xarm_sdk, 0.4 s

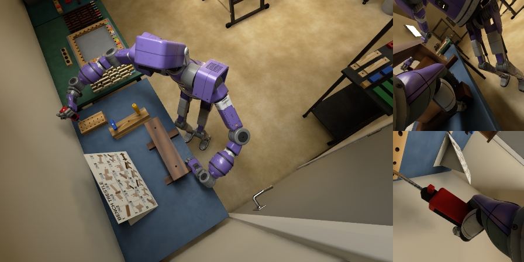R 553 -553 1047, 96 -26 -1, 26 96 3, 1, tips 15 36 122, 21 58 123, 4 47 121, -12 52 121. L 397 250 822, 9 -28 -96, 50 84 -20, 38, tips 14 -20 124, 19 -73 126, 3 -74 125, -14 -75 122. Base. Camera 578 470 2111, -29 -23 -93, -49 87 -6
right.set_servo_cartesian([552.6, -552.9, 1046.9, 120.5, 88.3, 105.3])
right.set_gripper_position(13)
right.move_thumb(15.3, 36.2, 122.1)
right.move_index(21.4, 58.2, 123.2)
right.move_middle(4.5, 47.1, 121.3)
right.move_ring(-12.3, 51.7, 120.9)
left.set_servo_cartesian([397.3, 250.0, 822.4, -168.4, 12.2, 151.5])
left.set_gripper_position(336)
left.move_thumb(13.6, -20.5, 124.1)
left.move_index(18.9, -72.9, 125.6)
left.move_middle(2.9, -74.0, 125.5)
left.move_ring(-14.4, -74.9, 121.5)
base.move(0.0, 0.0, 0.0)

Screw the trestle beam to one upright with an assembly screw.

right.set_servo_cartesian([552.4, -552.9, 1042.4, 122.8, 88.6, 107.6])
right.set_gripper_position(0)
right.move_thumb(17.3, 43.4, 120.4)
right.move_index(21.2, 51.2, 121.1)
right.move_middle(4.1, 45.5, 120.9)
left.set_servo_cartesian([397.8, 249.6, 822.6, -168.0, 12.1, 151.9])
left.set_gripper_position(205)
left.move_thumb(20.6, -70.5, 100.1)
left.move_index(19.8, -40.9, 114.5)
left.move_middle(4.5, -54.1, 117.7)
left.move_ring(-12.9, -67.8, 120.3)
base.move(0.1, 0.1, 0.0)
